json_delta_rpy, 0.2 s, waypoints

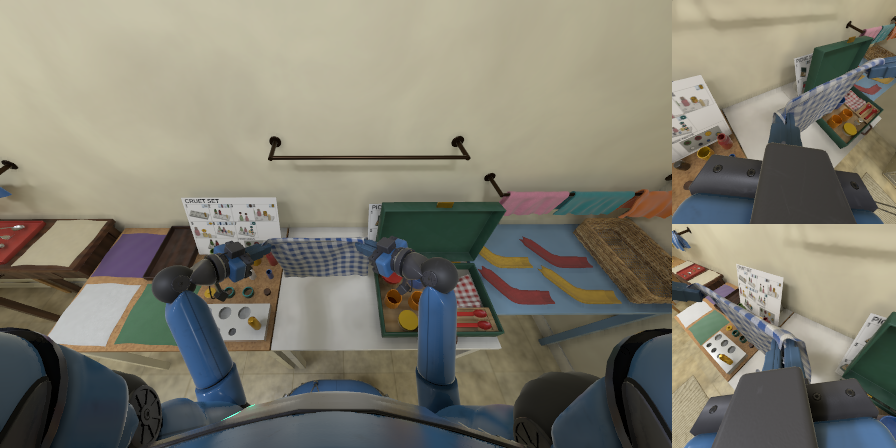R 501 -70 447, 63 63 -46, 71 -70 1, 8. L 491 202 445, 67 -58 -46, -65 -76 0, 2. Base. Head 0 50. Camera 152 4 982, 62 0 -78, 0 -100 0

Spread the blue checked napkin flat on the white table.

{"right": {"position": {"x": 0.1, "y": -3.0, "z": 0.1}, "rotation": {"roll": 0.1, "pitch": 0.0, "yaw": -0.1}, "grip": 0.04}, "left": {"position": {"x": 0.1, "y": -2.5, "z": 0.7}, "rotation": {"roll": 0.1, "pitch": 0.0, "yaw": 0.2}, "grip": 0.00}, "base": {"forward": -3.5, "left": 30.7, "turn_left": 0.4}, "head": {"pan": -0.1, "tilt": 0.0}}
